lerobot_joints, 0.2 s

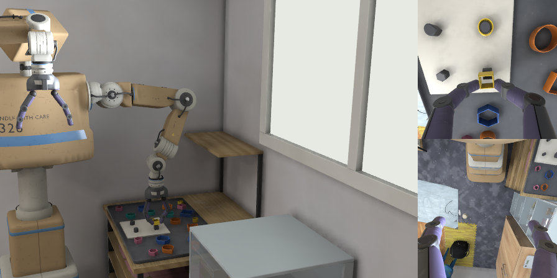R joints 145 -16 -98 72 -84 57 88, 284 25 513, 0 0 -100, 0 100 0, 126, tips 0 -74 146, 0 74 147. L joints 9 89 -85 123 -16 -33 4, 68 450 51, 0 0 -100, 9 100 0, 18, tips 0 17 145, 0 -18 146. Torso joints 591. Base. Camera 1780 -155 781, -88 43 -21, 43 90 1
{"right_j1.pos": 145.1, "right_j2.pos": -16.3, "right_j3.pos": -98.2, "right_j4.pos": 72.2, "right_j5.pos": -84.2, "right_j6.pos": 57.3, "right_j7.pos": 87.6, "right_grip.pos": 100, "right_thumb_x.pos": 0.0, "right_thumb_y.pos": -74.4, "right_thumb_z.pos": 146.1, "right_index_x.pos": 0.0, "right_index_y.pos": 73.6, "right_index_z.pos": 146.7, "left_j1.pos": 9.0, "left_j2.pos": 89.2, "left_j3.pos": -84.9, "left_j4.pos": 122.8, "left_j5.pos": -16.2, "left_j6.pos": -32.7, "left_j7.pos": 3.8, "left_grip.pos": 15, "left_thumb_x.pos": 0.0, "left_thumb_y.pos": 17.2, "left_thumb_z.pos": 145.4, "left_index_x.pos": 0.0, "left_index_y.pos": -17.7, "left_index_z.pos": 146.4, "t1.pos": 591.4, "forward.pos": 0.0, "left.pos": 0.0, "turn_left.pos": 0.0}

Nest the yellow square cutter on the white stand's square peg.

{"right_j1.pos": 145.1, "right_j2.pos": -16.3, "right_j3.pos": -98.2, "right_j4.pos": 72.2, "right_j5.pos": -84.2, "right_j6.pos": 57.3, "right_j7.pos": 87.6, "right_grip.pos": 100, "right_thumb_x.pos": 0.0, "right_thumb_y.pos": -74.4, "right_thumb_z.pos": 146.1, "right_index_x.pos": 0.0, "right_index_y.pos": 73.6, "right_index_z.pos": 146.8, "left_j1.pos": 8.8, "left_j2.pos": 89.2, "left_j3.pos": -85.1, "left_j4.pos": 122.7, "left_j5.pos": -15.9, "left_j6.pos": -32.7, "left_j7.pos": 3.6, "left_grip.pos": 3, "left_thumb_x.pos": 0.0, "left_thumb_y.pos": 9.2, "left_thumb_z.pos": 142.4, "left_index_x.pos": 0.0, "left_index_y.pos": -4.8, "left_index_z.pos": 142.1, "t1.pos": 591.4, "forward.pos": 0.0, "left.pos": 0.2, "turn_left.pos": 0.0}
